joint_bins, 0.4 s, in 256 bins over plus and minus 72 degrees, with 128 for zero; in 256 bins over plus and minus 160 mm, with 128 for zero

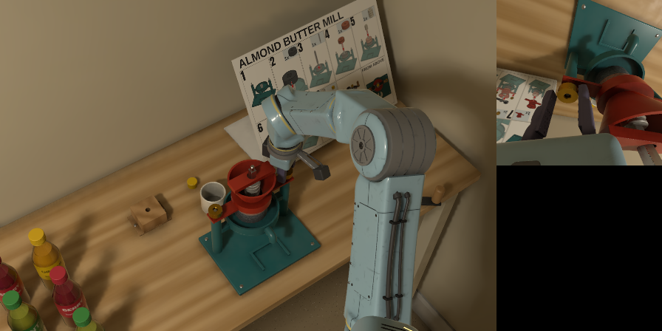R joints 43 31 31 106 -36 57 -46, 515 -171 968, 0 -1 -100, -49 87 0, 35. Torso joints 507. Base. Camera -136 358 2062, 51 -35 -79, -55 -83 1

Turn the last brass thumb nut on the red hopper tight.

143 132 147 129 113 131 54 122 129 128 128 128
